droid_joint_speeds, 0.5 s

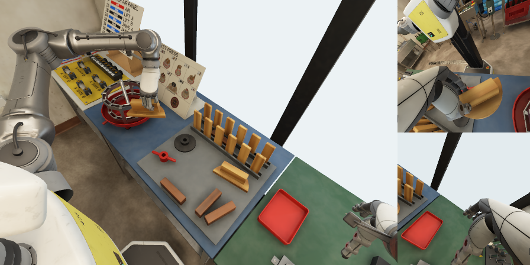R joints 69 95 -54 112 -96 67 -141, 558 -360 305, 0 0 -100, 100 0 0, 104, tips 9 -10 133, 25 112 135, 7 113 135, -11 113 131. L joints 76 86 -65 109 129 -94 -93, 504 386 242, 11 13 -99, 71 68 17, 23, tips 15 -31 134, 25 -69 135, 6 -70 135, -11 -46 60. Torso joints 747. Base. Camera 211 -175 782, 47 44 -77, 71 -70 3

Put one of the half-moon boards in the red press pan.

[0.00, 0.00, 0.00, 0.00, 0.00, 0.00, 0.00, 0.00, 0.000, 0.000, 0.000, 0.000, 0.000, 0.000, 0.000, 0.000, 0.000, 0.000, 0.000, 0.000, -0.02, 0.17, 0.06, -0.62, 0.05, -0.23, 0.05, 0.92, 0.000, 0.002, 0.001, 0.000, 0.000, 0.000, 0.000, 0.000, 0.000, 0.000, 0.000, 0.000, 0.000, 0.000, 0.000, 0.000]
